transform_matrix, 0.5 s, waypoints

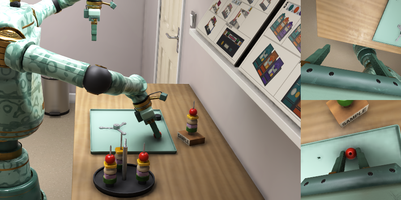R 587 -112 26, 45 1 -89, 2 -100 0, 30. L 348 342 302, 0 0 -100, 0 -100 0, 110. Base. Camera 312 -1795 771, 13 93 -34, 99 -12 5
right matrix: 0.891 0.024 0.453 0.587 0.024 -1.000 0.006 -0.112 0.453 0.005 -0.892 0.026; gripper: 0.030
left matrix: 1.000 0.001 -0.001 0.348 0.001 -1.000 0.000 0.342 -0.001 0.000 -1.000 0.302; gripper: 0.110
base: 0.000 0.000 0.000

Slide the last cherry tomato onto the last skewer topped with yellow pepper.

right matrix: 0.891 0.025 0.453 0.549 0.024 -1.000 0.007 -0.174 0.453 0.005 -0.892 0.080; gripper: 0.020
